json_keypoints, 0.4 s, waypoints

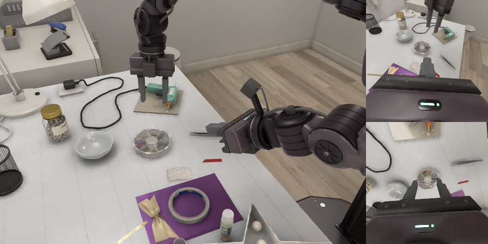R 585 -362 126, 7 12 -99, -87 50 0, 51. L 521 -135 163, 31 -82 -49, -94 -35 -1, 0. Camera 776 309 573, -30 -73 -61, -92 39 -1
{"right": {"points": [576.8, -376.1, 245.2, 615.7, -379.5, 126.4, 554.8, -344.2, 126.3]}, "left": {"points": [484.2, -36.5, 221.0, 511.5, -138.3, 162.7, 530.3, -131.4, 162.8]}}

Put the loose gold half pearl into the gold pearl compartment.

{"done": true}
